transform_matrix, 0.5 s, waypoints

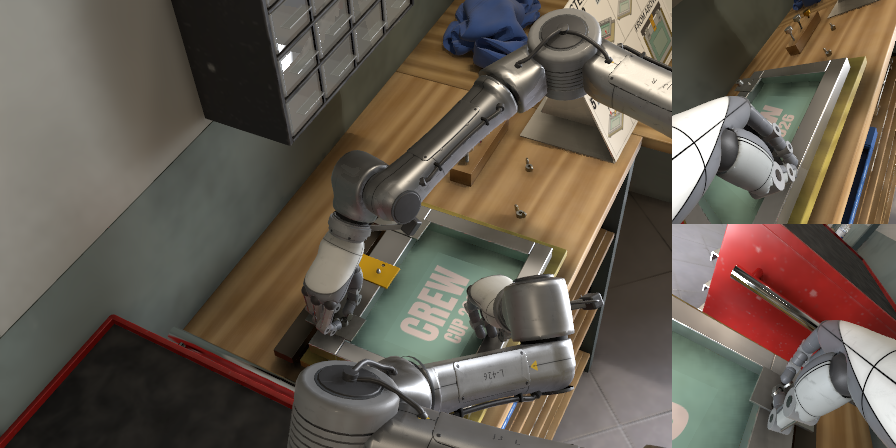R 669 -14 876, 1 0 -100, 17 99 0, 4, tips 17 37 122, 18 67 124, 7 47 80, -11 43 72. L 435 -84 878, 1 -1 -100, -75 67 -1, 0, tips 18 -46 132, 24 -56 134, 6 -58 134, -11 -61 131. Base. Camera 222 631 1926, 38 -57 -73, -88 -45 -11
right matrix: -0.985 0.171 0.005 0.669 0.171 0.985 0.001 -0.014 -0.005 0.002 -1.000 0.876; gripper: 0.004; thumb: 0.017 0.037 0.122; index: 0.018 0.067 0.124; middle: 0.007 0.047 0.080; ring: -0.011 0.043 0.072
left matrix: -0.667 -0.745 0.006 0.435 -0.745 0.667 -0.009 -0.084 0.003 -0.011 -1.000 0.878; gripper: 0.000; thumb: 0.018 -0.046 0.132; index: 0.024 -0.056 0.134; middle: 0.006 -0.058 0.134; ring: -0.011 -0.061 0.131
base: 0.000 0.000 0.000

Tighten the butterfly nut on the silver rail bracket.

right matrix: -0.727 0.687 -0.002 0.668 0.687 0.727 -0.003 -0.015 0.000 -0.003 -1.000 0.874; gripper: 0.000; thumb: 0.020 0.061 0.112; index: 0.023 0.044 0.111; middle: 0.007 0.047 0.075; ring: -0.011 0.043 0.067
left matrix: -0.665 -0.747 0.001 0.436 -0.747 0.665 0.000 -0.082 -0.001 -0.001 -1.000 0.867; thumb: 0.017 -0.048 0.132; middle: 0.006 -0.059 0.134; ring: -0.011 -0.062 0.131
